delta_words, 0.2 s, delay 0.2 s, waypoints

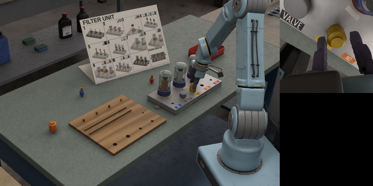R 275 999 1605, -18 98 -1, -13 -1 99, 35. Base. Camera 1918, 2 55 84, 100 -4 0

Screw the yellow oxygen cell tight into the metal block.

R right 1 away 2 ccw 1 close 15 B500500500
